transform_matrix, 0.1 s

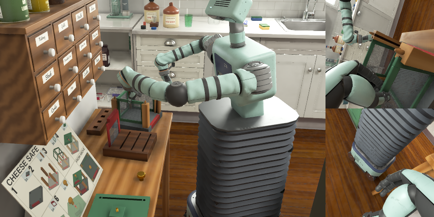R 215 -550 741, -11 -32 -94, -12 94 -31, 43, tips 13 12 105, 18 67 105, 4 67 106. L 517 -157 895, 26 -22 -94, 60 80 -2, 1, tips 13 -33 104, 17 -46 105, 4 -46 105. Base. Camera 712 1263 1583, -22 -86 -45, -97 24 0
right matrix: -0.987 -0.118 -0.112 0.215 -0.077 0.944 -0.321 -0.550 0.144 -0.308 -0.940 0.741; gripper: 0.043; thumb: 0.013 0.012 0.105; index: 0.018 0.067 0.105; middle: 0.004 0.067 0.106
left matrix: -0.759 0.597 0.260 0.517 0.557 0.802 -0.216 -0.157 -0.338 -0.019 -0.941 0.895; gripper: 0.001; thumb: 0.013 -0.033 0.104; index: 0.017 -0.046 0.105; middle: 0.004 -0.046 0.105
base: 0.000 0.000 0.000

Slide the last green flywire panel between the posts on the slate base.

right thumb: 0.013 0.011 0.105
left matrix: -0.759 0.596 0.262 0.517 0.557 0.803 -0.214 -0.157 -0.338 -0.017 -0.941 0.884; gripper: 0.000; thumb: 0.015 -0.049 0.097; index: 0.017 -0.034 0.100; middle: 0.004 -0.039 0.102
